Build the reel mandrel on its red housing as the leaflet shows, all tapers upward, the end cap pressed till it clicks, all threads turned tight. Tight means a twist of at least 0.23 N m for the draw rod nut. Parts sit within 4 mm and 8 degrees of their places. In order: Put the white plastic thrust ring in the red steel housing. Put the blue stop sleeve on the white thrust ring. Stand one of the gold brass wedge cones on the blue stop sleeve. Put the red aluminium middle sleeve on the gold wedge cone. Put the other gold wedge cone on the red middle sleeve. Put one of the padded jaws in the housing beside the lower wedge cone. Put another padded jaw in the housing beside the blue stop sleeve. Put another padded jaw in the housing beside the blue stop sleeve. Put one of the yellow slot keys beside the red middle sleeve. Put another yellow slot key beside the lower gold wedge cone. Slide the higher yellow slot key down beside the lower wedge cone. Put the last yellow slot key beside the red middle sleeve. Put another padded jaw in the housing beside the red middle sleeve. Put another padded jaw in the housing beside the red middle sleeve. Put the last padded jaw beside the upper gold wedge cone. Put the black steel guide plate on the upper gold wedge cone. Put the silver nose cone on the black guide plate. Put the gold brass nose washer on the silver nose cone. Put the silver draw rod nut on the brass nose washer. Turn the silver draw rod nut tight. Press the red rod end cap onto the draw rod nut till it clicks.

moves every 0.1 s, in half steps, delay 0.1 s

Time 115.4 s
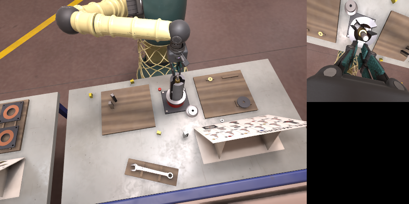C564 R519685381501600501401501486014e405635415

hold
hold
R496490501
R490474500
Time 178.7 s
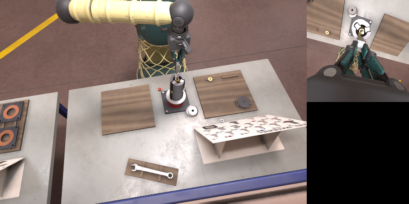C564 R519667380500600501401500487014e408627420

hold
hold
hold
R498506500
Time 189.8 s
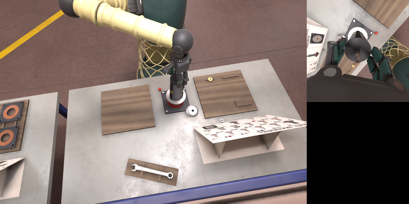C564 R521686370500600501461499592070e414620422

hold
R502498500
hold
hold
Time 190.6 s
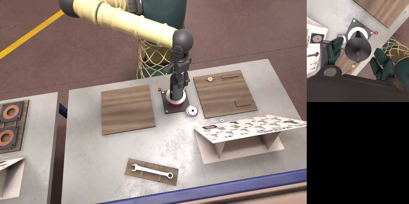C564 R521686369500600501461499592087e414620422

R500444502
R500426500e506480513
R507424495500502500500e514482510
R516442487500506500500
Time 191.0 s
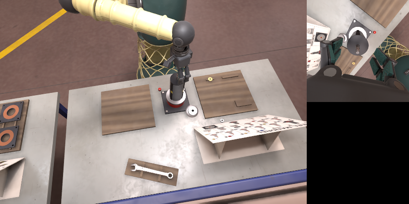C564 R521675370501600501461500592087e415616425

R530464474500522500488
R544484462498548498500
R549498457495570497500e559482500
R544504462495580495500e553482503
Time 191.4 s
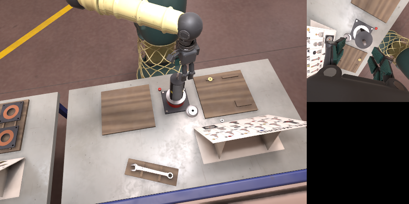C564 R527666364501600500479500598075e424612425

R535510467495584495500e549476512
R531516470493586495500e549474516
R528524475491586497500e548474518
R523530480491586497500e548474518
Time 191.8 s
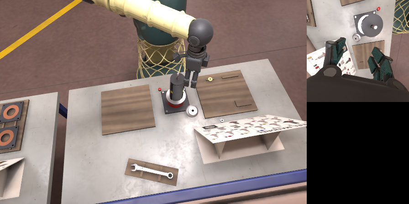C564 R535668356503600496541502591075e436607427

R518538485492586499500e550476520
R510540488492586499500
R507544493494586501500
R505544495494584501500e559480522
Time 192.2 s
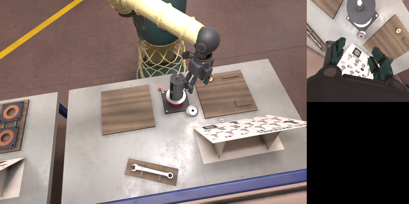C564 R540676352498600490589506546075e447602431

R503544495494586503500e562486520
R504544497494586503500e568490517
R506544497495586505500e573496514
R506544497497584505500e575502509
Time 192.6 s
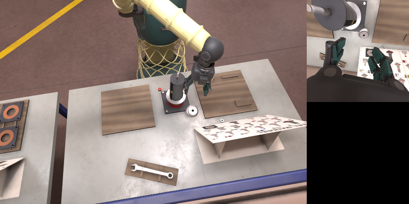C564 R540686351490599491598509482075e461599435

R504544497497584505500e572510506
R504544497497586507500e567516502
R504544497499586506500
R506544497501584504500
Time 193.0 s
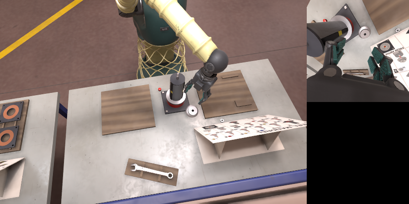C564 R541696351481598499566512426075e477601436

R506546499501584504500e549528487
R504546497501586504500e540530483
R504546497503584504500e533532482
R506552499505584503500e529532481
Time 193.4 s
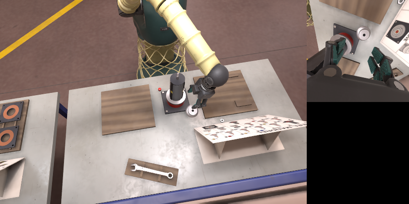C564 R542706350482597513506514401075e488607434

R506558497504576501500e523532480
R504570497502562502500e516532477
R504566497502540502500
R502552500
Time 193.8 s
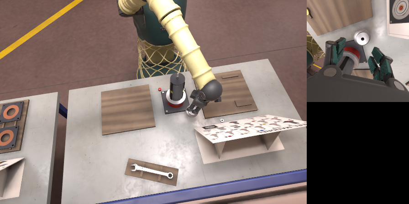C564 R543719349490596525452517414075e493614429

R502530500498502498500
R500512502498500498500
hold
hold
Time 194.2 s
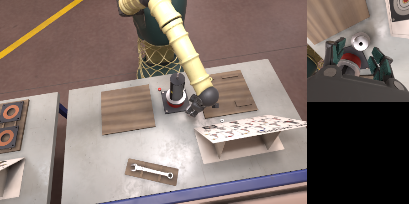C564 R544727349493596526445518418075e495617427

hold
R502508500499510504500
R502518500499520506500
R504522499499526508500
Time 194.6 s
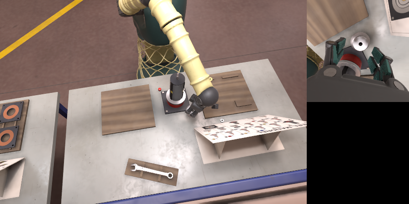C564 R544728349492596526441516421075e495617427

R502520500497526509500
R500524502497522507500
R500528502499514504500
R500528500500506502500
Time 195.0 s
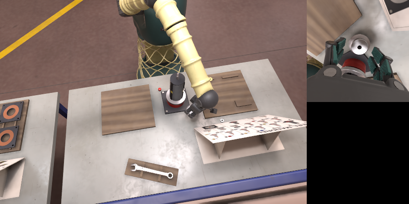C564 R544734349492596526427512433075e500620428

R500526500e498512490
R500514500e495506493
hold
hold
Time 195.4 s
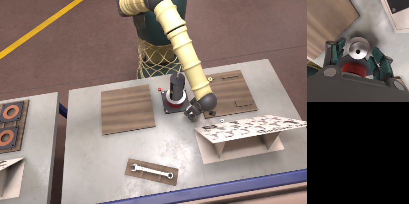C564 R544738349491596527426512434075e501622426

R500500502500500500470
hold
hold
hold
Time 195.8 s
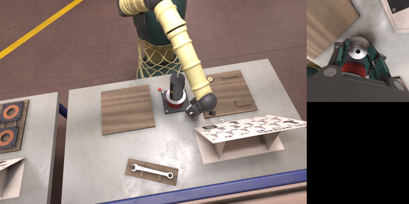C564 R544738349491596527426512434050e501622426

hold
hold
R500478500500500500493
R500452500
R498422502498496498500
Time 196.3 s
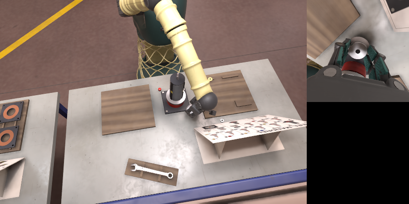C564 R544735349491596527426512434050e501622426

R495404505496490499500e483452531
R493396505494482499500e478446536
R491396506491474497500e475444541
R491398508491468495500
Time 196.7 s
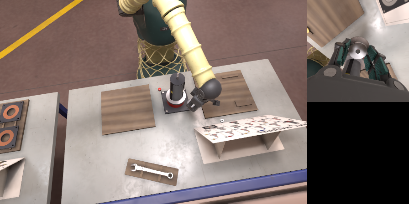C564 R543714350490597521433509426050e497611433

R492398510491466493500
R492398510491468493500
R489398508491468493500e460454537
R491398508493468493500e453458533
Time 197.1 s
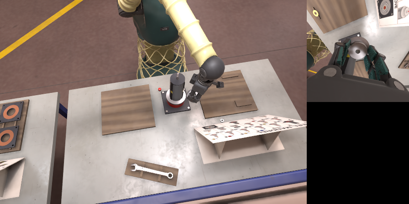C564 R541692352491599511454506411050e491599444

R487400508493468493500e453462531
R482408515494468491500
R472420527494470491500
R451444543495474493500
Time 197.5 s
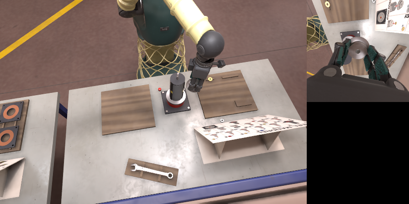C564 R538671354496600503478502402050e480590451

R438468553497478492500
R439486555499484494500e421462548
R447496548500492498500e438472539
R465504531500496500500
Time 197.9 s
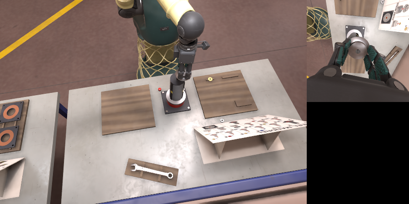C564 R525665366500600500493500400050e464580463

R481508520
R491508508
R496502503
R500498500
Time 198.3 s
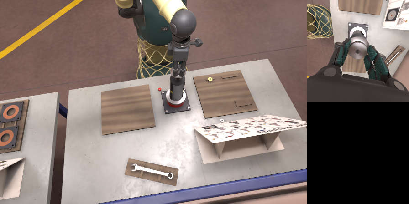C564 R521667369500600500494500400050e458578467

hold
R502500500
R502506500
R502514498
R502516498
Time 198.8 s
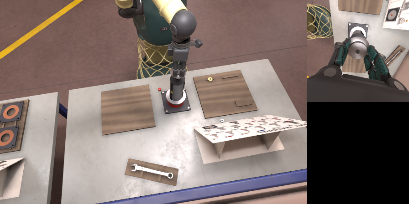C564 R521668369500600500494500400050e458578467

R500516500
R500520502502500500500
R500526502
R500530500
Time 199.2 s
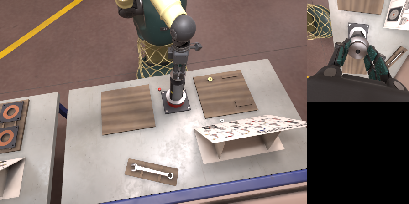C564 R521672369500600501494501400050e459579466

R500530500
R500524502e496504490
R500520502
R500514500
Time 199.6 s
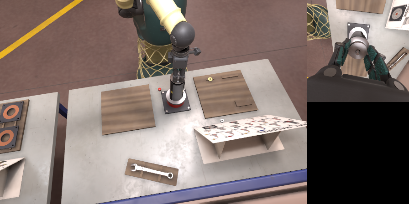C564 R521679369500600501494501400050e459580464

R500510500
hold
hold
hold
R500500500500500500515
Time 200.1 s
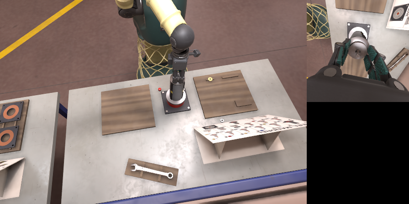C564 R521681369500600501494501400050e460580463

hold
hold
hold
R502488500
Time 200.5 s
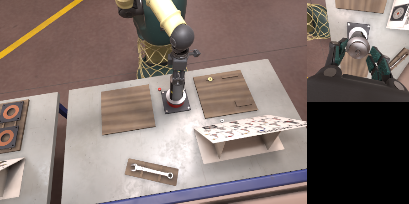C564 R521681369500600501494501400065e460580463

R502468502
R505450505
R512444508
R527456518500500500481e507494517
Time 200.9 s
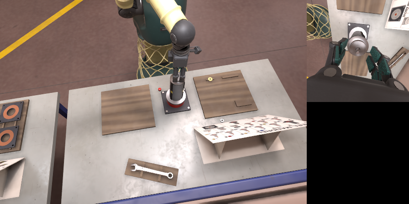C564 R522675370500600501494501400065e460579465

R550482530500498500500e519496515
R566512539500496500500e533498513
R570542543500494500500e541502505
R568562541500494500500e542506499
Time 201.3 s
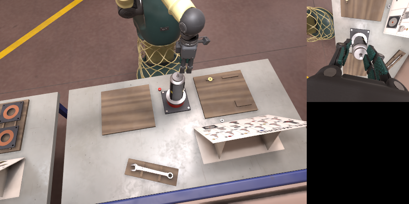C564 R531670375500600500495500400047e464578468

R563572538500492500500e543510492
R561576538500492500500e543512490
R564580540500492498500
R564578540500492498500
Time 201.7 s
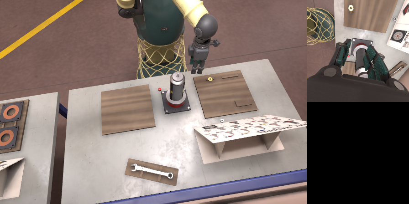C564 R546686384499600500501500400046e474580467

R561576538500492500500
R561578538500490500500e547524480
R563578538500490498500e528528461
R561578538500492498500e532530462
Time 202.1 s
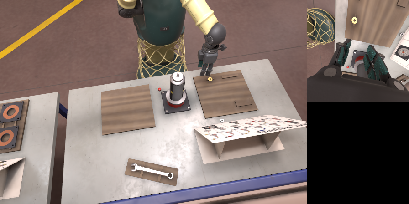C564 R560703393499600500508500400046e486584465

R559578536500494498500e548532475
R555580533500494500500e546534472
R539580526e524538453
R520568513500498498500e501536445
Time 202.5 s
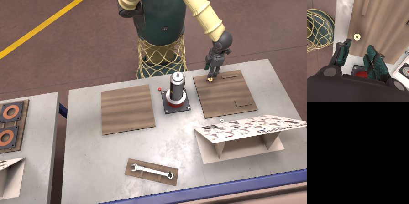C564 R573720400499600500513500401046e495592457

R507552505e494530456
R502530502e498516478
hold
R500500500
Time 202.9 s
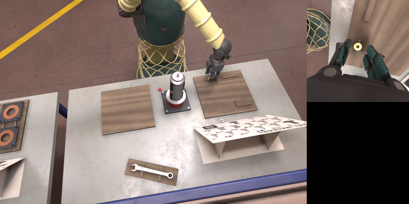C564 R576732402500600500514500401046e496598449

hold
hold
hold
R500500500
R500504500
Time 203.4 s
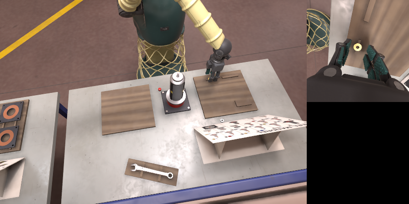C564 R576732402500600500514500401046e496598448

R500510502
R500512502
R500510502e501506492
R500510502e496508487
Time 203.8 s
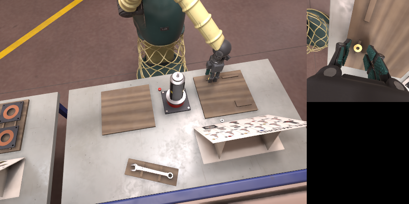C564 R576734402500600500514500401046e497599448

R500512500e496508487
R500512500e498508488
R500510502e498506490
R500510502e498506490
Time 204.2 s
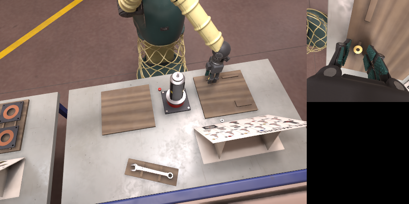C564 R576737402500600500514500401046e496600445

R500512500e498508490
Re499506492
R500504502
R500500502
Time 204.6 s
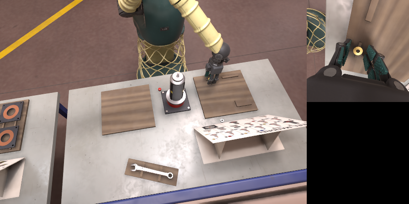C564 R576739402500600500514500401046e496602443

hold
hold
hold
R500500500500500500472
hold
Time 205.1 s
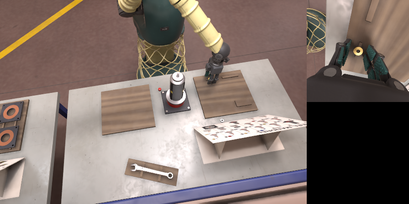C564 R576739403500600500514500401046e496602443

hold
hold
hold
hold
R498476498500500500495
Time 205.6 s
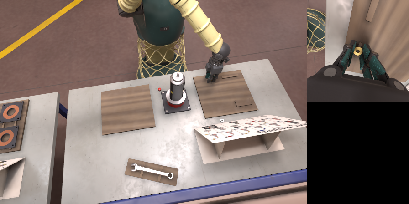C564 R576739402500600500514500401022e496602443

R495450497500498500500
R482422489500488500500e448472507
R464404480500476500500e421470500
R445398467502454500500e394478484
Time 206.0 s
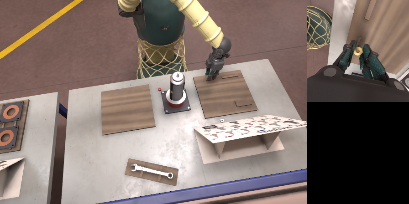C564 R573726401500600499520499402022e490598445

R432400459502432502500e379492470
R427402454500422502500e372502466
R425402452500420502500e374510467
R425400454500420502500e383516470
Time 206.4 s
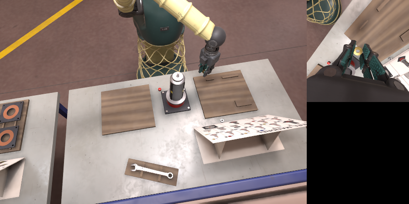C564 R558704392501600500565499424022e464594441

R427400454500418502500e392520474
R427402454500418502500e403524478
R427404454501420504500e411528481
R429414456501432504500e426526484
